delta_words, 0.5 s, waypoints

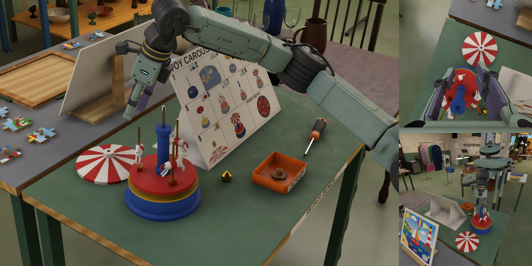R -127 605 1089, -34 94 8, 24 0 97, 44. Base. Camera 835, 2 52 85, 100 -4 0

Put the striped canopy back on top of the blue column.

R left 67 down 142 away 88 tipnear 1 cw 5 tipright 5 B500500500
